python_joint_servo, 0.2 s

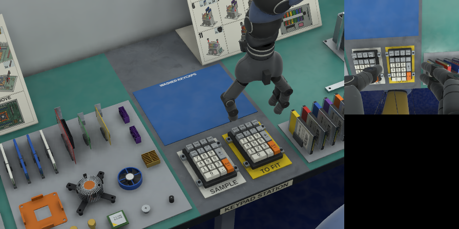R joints 123 19 -123 118 -58 17 -85, 647 -21 971, 0 0 -100, 0 -100 0, 88, tips 0 -56 176, 15 54 178, -15 55 178. Torso joints 655. Camera -237 438 1964, 67 -19 -72, -31 -95 -3
arm.servo_j([2.139, 0.327, -2.148, 2.053, -1.005, 0.304, -1.485])
arm.gripper.move(0.088)
arm.move_thumb(0.000, -0.056, 0.176)
arm.move_index(0.015, 0.054, 0.178)
arm.move_middle(-0.015, 0.055, 0.178)
torso.move(0.655)

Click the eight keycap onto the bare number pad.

finish()
